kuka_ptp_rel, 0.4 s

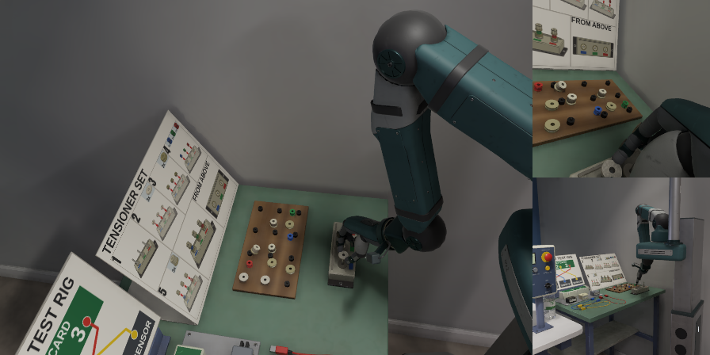R joints 44 66 136 -64 28, 345 -232 942, 30 11 -95, 41 -91 3, 7, tips 15 32 124, 16 64 125, 7 44 66. Torso joints 887. Camera 476 310 1824, 4 -66 -75, -100 1 -6

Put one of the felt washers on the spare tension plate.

PTP_REL {A1 -0.01, A2 2.56, A3 -1.84, A4 -0.72, A5 0.01}
GRIP(0.0)
